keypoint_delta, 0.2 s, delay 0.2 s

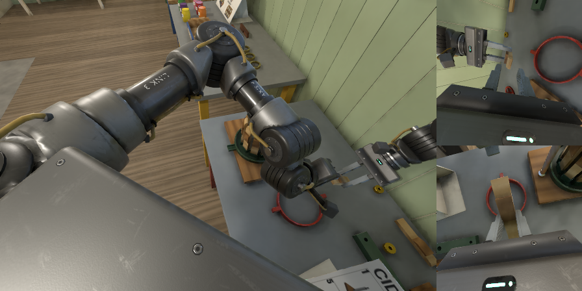R 388 531 241, -59 80 -10, -24 -6 97, 27. L 295 468 213, 77 60 23, -59 80 -10, 34. Base. Camera 684, 0 82 57, 100 0 0

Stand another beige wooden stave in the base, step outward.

R501501500492497526505500473 L538531513502499499501498499 B500500500
